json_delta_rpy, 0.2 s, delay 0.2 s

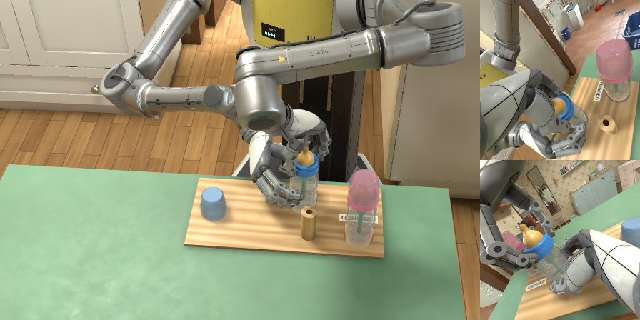R 555 226 64, 1 92 -40, 100 -1 0, 55, tips 13 14 134, 25 86 135, 6 86 135, -11 83 131. L 557 233 136, 0 0 -100, 95 -32 0, 55, tips 13 -15 134, 24 -86 136, 5 -87 136, -11 -79 131. Camera 1473 617 1106, -62 -36 -70, -47 88 -4

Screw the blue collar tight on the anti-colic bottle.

{"right": {"position": {"x": -0.4, "y": -2.1, "z": 1.1}, "rotation": {"roll": -0.1, "pitch": 0.1, "yaw": 0.4}, "grip": 0.68, "thumb": {"thumb_x": -1.1, "thumb_y": -6.8, "thumb_z": -0.5}, "index": {"index_x": -0.4, "index_y": 7.4, "index_z": 0.0}, "middle": {"middle_x": 0.0, "middle_y": 7.4, "middle_z": 0.0}, "ring": {"ring_x": 0.0, "ring_y": 7.8, "ring_z": 0.0}}, "left": {"position": {"x": -0.6, "y": 0.2, "z": 13.0}, "grip": 0.72, "thumb": {"thumb_x": -0.3, "thumb_y": 1.7, "thumb_z": 0.0}, "index": {"index_x": 1.0, "index_y": -2.8, "index_z": 0.0}, "middle": {"middle_x": 0.2, "middle_y": -0.6, "middle_z": 0.2}, "ring": {"ring_x": 0.0, "ring_y": -4.2, "ring_z": 0.0}}}
